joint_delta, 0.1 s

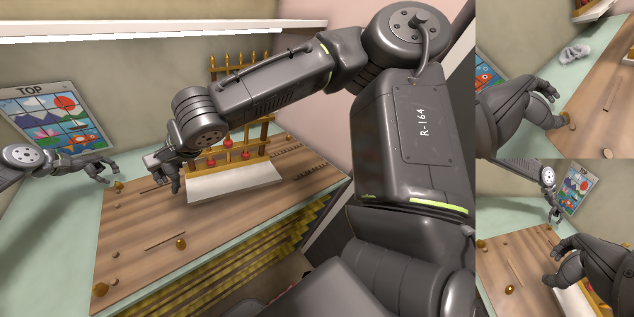R joints 133 35 -113 128 90 -48 77, 405 -4 204, -12 18 -98, 91 42 -4, 34, tips 13 16 104, 20 63 105, 5 63 105, -8 34 56, -18 32 50. L joints 88 39 -92 62 116 -51 -9, 658 181 77, -17 -31 -93, -87 48 0, 34, tips 13 -16 104, 20 -63 105, 5 -62 105, -8 -34 56, -18 -33 50. Torso joints 633. Base. Camera 129 -38 490, 66 -34 -67, -46 -89 0

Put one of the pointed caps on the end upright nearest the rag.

R443398512497402557599501t500500500i500500500m500500500r500500500l499500500 L489494506477507492466499t500500500i500500500m500500500r500500500l500500500 B500500500
